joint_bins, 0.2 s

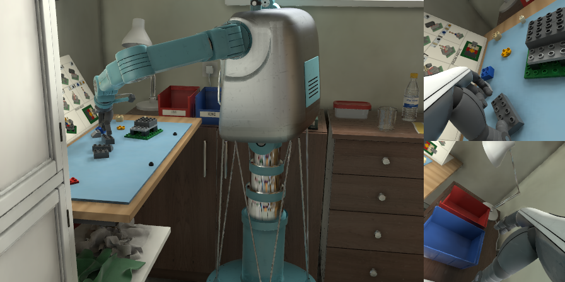R joints -9 59 65 131 81 -108 13, 300 -468 284, 0 0 -100, 100 0 0, 96, tips 15 -12 123, 21 106 124, 4 106 125. L joints 82 60 -100 98 80 -32 -1, 510 264 39, 0 0 -100, -76 65 0, 33, tips 15 -14 109, 15 -80 110, 6 -44 74. Torso joints 334. Base. Camera -590 1696 557, 41 -86 -29, -90 -43 0

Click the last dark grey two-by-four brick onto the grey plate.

128 128 128 128 128 128 128 255 128 128 128 128 128 128 128 128 128 128 128 128 127 128 128 127 87 128 128 128 128 128 128 128 128 128 128 128 128 128
